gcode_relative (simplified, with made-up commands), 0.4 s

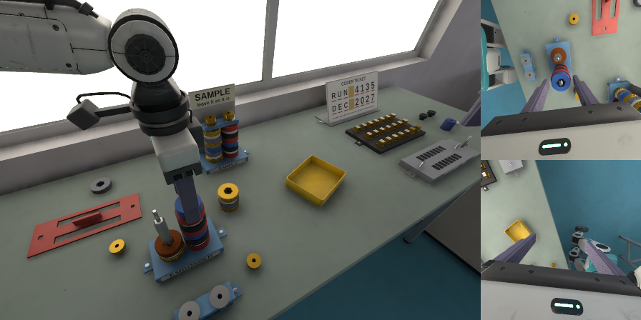R 328 -367 1172, 0 0 -100, -100 3 0, 128. L 403 74 1014, 0 0 -100, 92 39 0, 63. Base. Head -4 41. Camera 154 -6 1328, 75 -6 -66, -8 -100 0

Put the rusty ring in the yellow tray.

T2 G91 G1 X21.4 Y31.1 Z32.5 A0.0 B0.0 C0.0 S70.7
